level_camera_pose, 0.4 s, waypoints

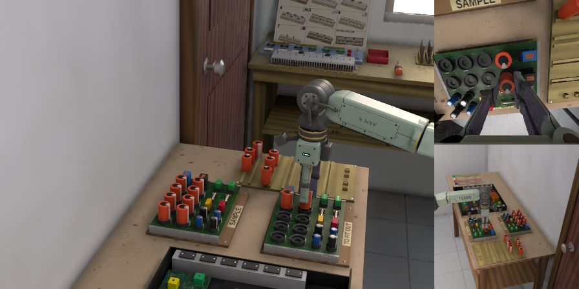R 233 739 1286, 0 100 0, 37 0 93, 26. Base. Camera 809, 1 43 90, 100 -3 0
R558685572500600500537500593026 B500500500

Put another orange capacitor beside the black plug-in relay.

R558689572500600500536500593000
